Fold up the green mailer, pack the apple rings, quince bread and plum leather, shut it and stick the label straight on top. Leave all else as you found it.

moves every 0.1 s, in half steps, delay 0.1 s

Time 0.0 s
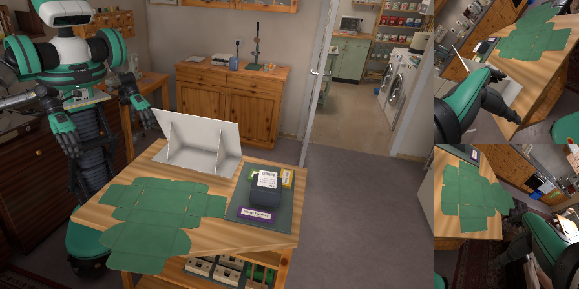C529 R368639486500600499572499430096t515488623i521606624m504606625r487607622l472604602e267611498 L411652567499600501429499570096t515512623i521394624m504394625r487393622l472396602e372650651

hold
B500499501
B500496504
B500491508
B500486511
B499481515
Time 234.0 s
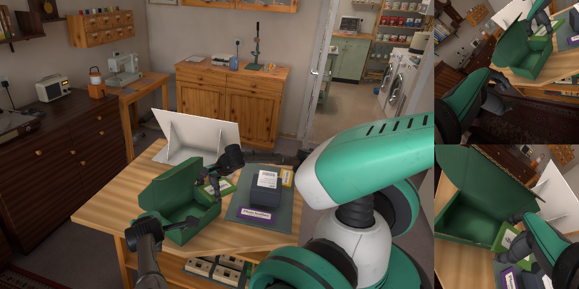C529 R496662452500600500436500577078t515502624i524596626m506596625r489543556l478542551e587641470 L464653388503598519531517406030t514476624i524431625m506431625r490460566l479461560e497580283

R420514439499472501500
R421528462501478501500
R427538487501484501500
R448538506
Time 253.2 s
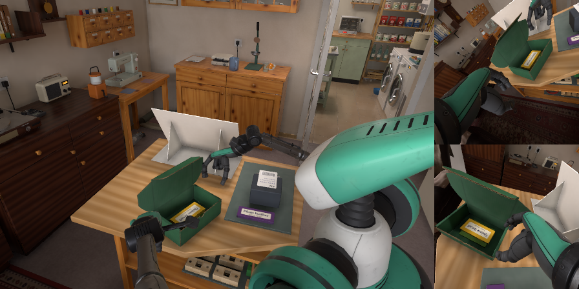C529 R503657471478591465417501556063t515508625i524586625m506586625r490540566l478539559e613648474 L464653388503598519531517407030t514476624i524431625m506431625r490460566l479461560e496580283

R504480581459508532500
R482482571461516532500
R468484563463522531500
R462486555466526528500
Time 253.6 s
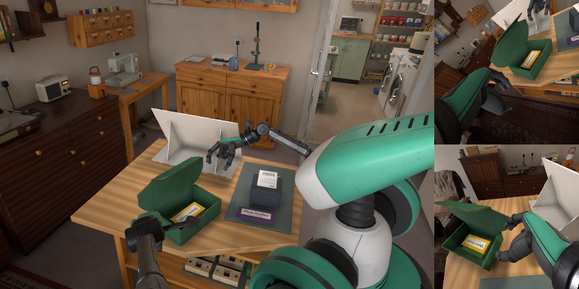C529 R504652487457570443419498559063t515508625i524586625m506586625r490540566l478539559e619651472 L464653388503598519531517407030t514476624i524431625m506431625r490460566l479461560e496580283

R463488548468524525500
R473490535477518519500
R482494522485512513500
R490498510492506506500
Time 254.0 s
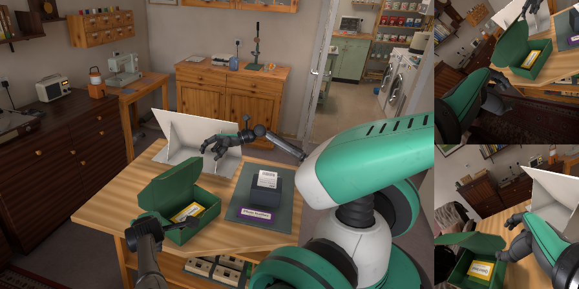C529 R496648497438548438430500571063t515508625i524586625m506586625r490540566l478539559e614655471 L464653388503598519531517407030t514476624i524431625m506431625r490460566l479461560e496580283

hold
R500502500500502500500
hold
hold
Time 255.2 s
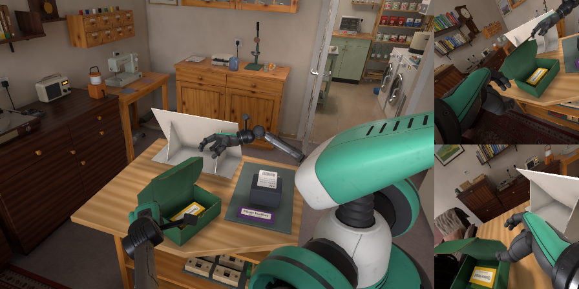C529 R495647499434544439432500573063t515508625i524586625m506586625r490540566l478539559e614656470 L463641396507587549539542418030t514476624i524431625m506431625r490460566l479461560e496588276

L481418532562476484500
L475418526562472481500e484578474
L470424521560468477500e477588481
L469440518551464471500e469594495
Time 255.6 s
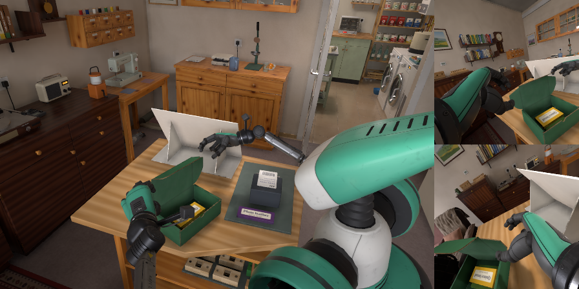C529 R495647498434544439432500573063t515508625i524586625m506586625r490540566l478539559e614656470 L459626402504562578556563447030t514476624i524431625m506431625r490460566l479461560e494600271

L475464521540464466500e462590511
L491496530522468465500e453590530
L514524541502476469500e448588544
L543550551479490478500e448574558
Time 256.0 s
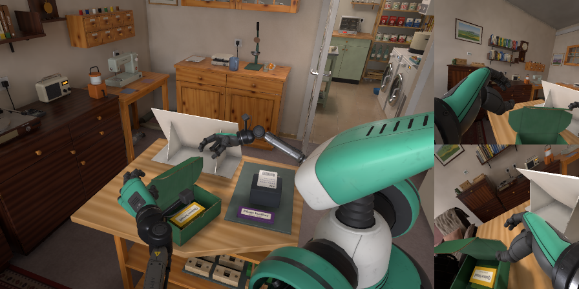C529 R495647498434544439432500573063t515508625i524586625m506586625r490540566l478539559e614656470 L455619407496542591579557477030t514476624i524431625m506431625r490460566l479461560e486619273

L571566553461504489500e450558571
L592572548448518500500e454544578
L605574538441528510500e459532579
L608568525443538517500
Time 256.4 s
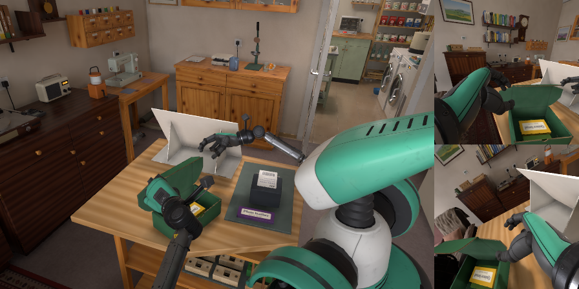C529 R495647499434544439432500573063t515508625i524586625m506586625r490540566l478539559e614656470 L470633417503566575581542459030t514476624i524431625m506431625r490460566l479461560e476632287

L609564512444546522500
L608556499447550524500
L600550490450552527500
L589542482456550527500
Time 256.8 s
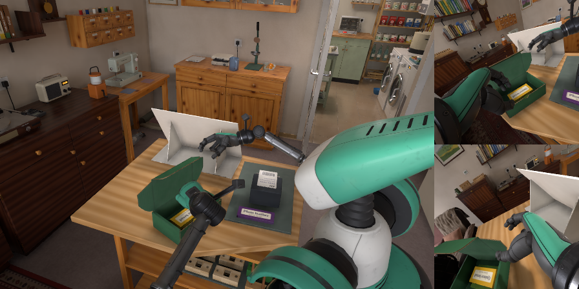C529 R495647499434544439432500573063t515508625i524586625m506586625r490540566l478539559e614656470 L493646418510591541556530422030t514476624i524431625m506431625r490460566l479461560e470635301

L574534476463548522500
L561528475470544521500
L547522479475536518500
L535516483482528513500
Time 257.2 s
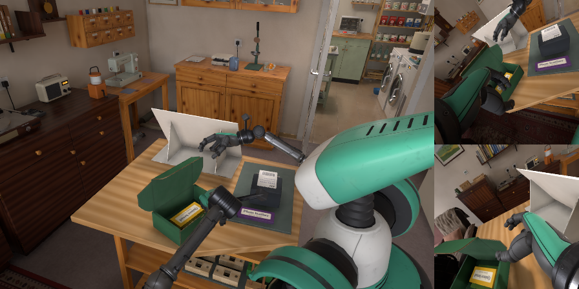C529 R495647499434544439432500573063t515508625i524586625m506586625r490540566l478539559e614656470 L508653412503599515523514404030t514476624i524431625m506431625r490460566l479461560e467635312

L522512488488518507500
L511506494494510503500
L503502497
L500502500500500500500
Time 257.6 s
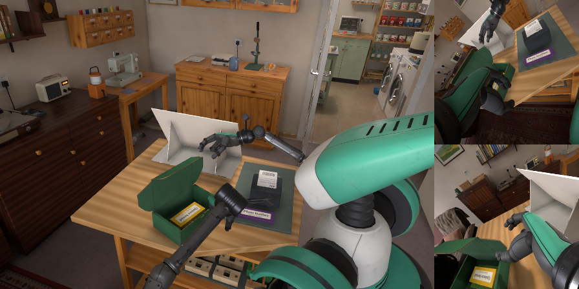C529 R495647499434544439432500573063t515508625i524586625m506586625r490540566l478539559e614656470 L511655410499600507511507401030t514476624i524431625m506431625r490460566l479461560e466635316

hold
L500502500
L504502504t501506500i500494500m500494500
L510504515500504500500t501512500i500488500m500488500
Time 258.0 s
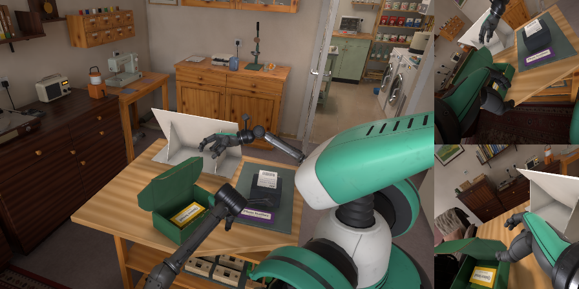C529 R495647499434544439432500573063t515508625i524586625m506586625r490540566l478539559e614656470 L511655410499600507511507401030t514476624i524431625m506430625r490460566l479461560e466635316

L522508535500508500500t500516500i500484500m500484500
L536512555500512500500t500513500i500487500m500487500
L546514574500514500500t500508500
L552514582500516500500
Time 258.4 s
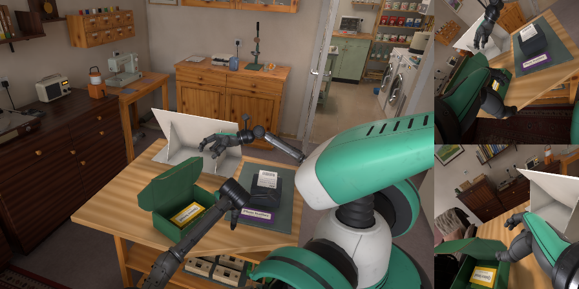C529 R495647498434544439432500573063t515508625i524586625m506586625r490540566l478539559e614656470 L518657421500600507504507400066t515493624i524413625m506413625r490460566l479461560e467637330

L554514583500518500500e517500598
L554514583501518499500e523498593
L554514583503518500500e528498587
L555514585503518500500
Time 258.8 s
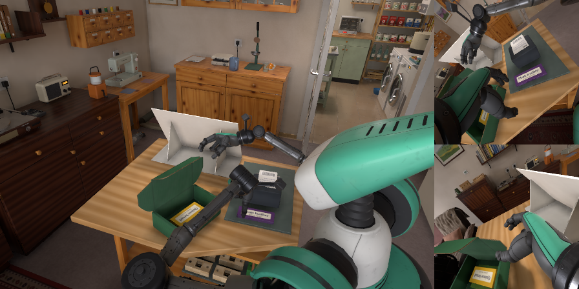C529 R495647499434544439432500573063t515508625i524586625m506586625r490540566l478539559e614656471 L528659436501600506493506400068t515495624i524412625m506412625r490460566l479461560e470638345

L554514586503518500500
L552520585501518499500
L545536569501514499500
L528560546503510500500
